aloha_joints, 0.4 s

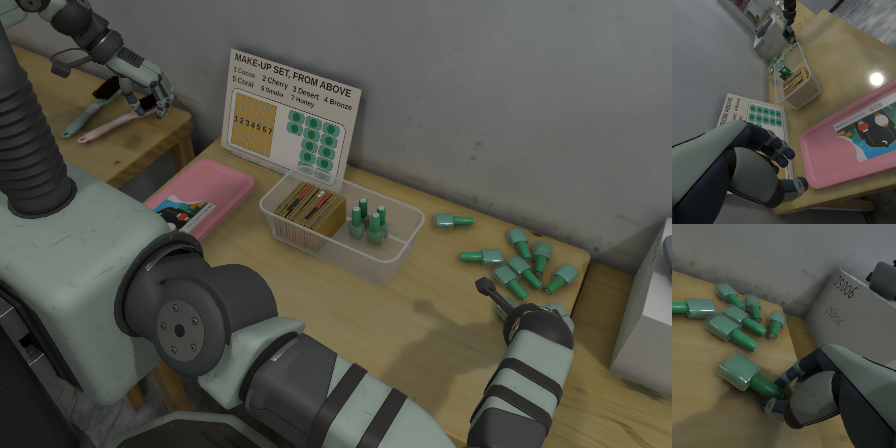R joints 145 98 25 105 38 16 -53, 465 -453 12, 19 32 -93, 87 -49 1, 6, tips 13 25 104, 13 51 105, 5 37 61, -8 34 54. L joints 140 80 59 119 65 -28 -102, 399 281 175, 1 0 -100, -47 88 -1, 23, tips 12 -22 104, 18 -57 105, 4 -57 106, -11 -57 102. Torso joints 619. Base. Camera -146 -520 795, 57 41 -71, 57 -82 -1
[2.446, 1.395, 1.032, 2.080, 1.126, -0.496, -1.779, 0.28, 0.012, -0.022, 0.104, 0.018, -0.057, 0.105, 0.004, -0.057, 0.106, -0.011, -0.057, 0.102, 2.527, 1.716, 0.433, 1.840, 0.669, 0.284, -0.926, 0.08, 0.013, 0.025, 0.104, 0.013, 0.051, 0.105, 0.005, 0.037, 0.061, -0.008, 0.034, 0.054, 0.619, 0.000, 0.000, 0.000]

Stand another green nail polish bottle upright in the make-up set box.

[2.447, 1.396, 1.032, 2.080, 1.126, -0.497, -1.780, 0.29, 0.013, -0.021, 0.104, 0.018, -0.057, 0.105, 0.004, -0.057, 0.106, -0.011, -0.056, 0.102, 2.547, 1.697, 0.499, 1.883, 0.765, 0.300, -0.858, 0.05, 0.013, 0.026, 0.104, 0.013, 0.050, 0.105, 0.005, 0.037, 0.061, -0.008, 0.034, 0.054, 0.619, 0.000, 0.000, 0.000]
